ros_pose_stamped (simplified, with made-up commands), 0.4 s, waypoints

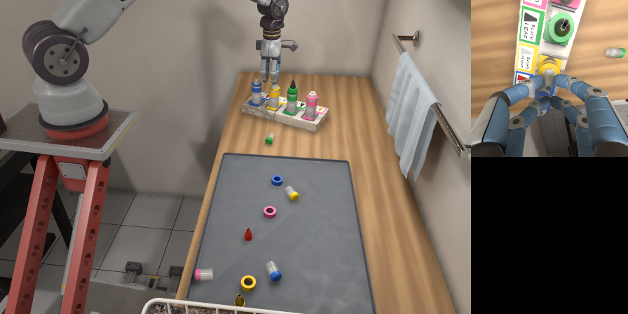R 661 -465 150, 1 -1 -100, -100 6 -1, 13, tips 18 -15 146, 18 14 146, -18 6 146, -18 -4 146. Base. Camera -582 -596 739, 78 17 -60, 20 -98 -1
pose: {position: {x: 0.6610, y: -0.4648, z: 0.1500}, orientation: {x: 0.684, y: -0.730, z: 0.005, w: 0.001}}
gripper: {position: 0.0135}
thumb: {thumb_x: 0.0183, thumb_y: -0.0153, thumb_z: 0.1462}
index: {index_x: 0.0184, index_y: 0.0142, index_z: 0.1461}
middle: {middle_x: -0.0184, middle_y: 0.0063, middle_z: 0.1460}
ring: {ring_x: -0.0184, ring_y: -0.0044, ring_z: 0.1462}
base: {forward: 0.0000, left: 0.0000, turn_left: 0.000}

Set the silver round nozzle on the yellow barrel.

pose: {position: {x: 0.6601, y: -0.4653, z: 0.1405}, orientation: {x: 0.684, y: -0.730, z: 0.006, w: 0.001}}
gripper: {position: 0.0000}
thumb: {thumb_x: 0.0183, thumb_y: -0.0041, thumb_z: 0.1417}
index: {index_x: 0.0184, index_y: -0.0025, index_z: 0.1393}
middle: {middle_x: -0.0184, middle_y: -0.0087, middle_z: 0.1382}
ring: {ring_x: -0.0184, ring_y: 0.0121, ring_z: 0.1373}
base: {forward: 0.0001, left: 0.0000, turn_left: 0.000}
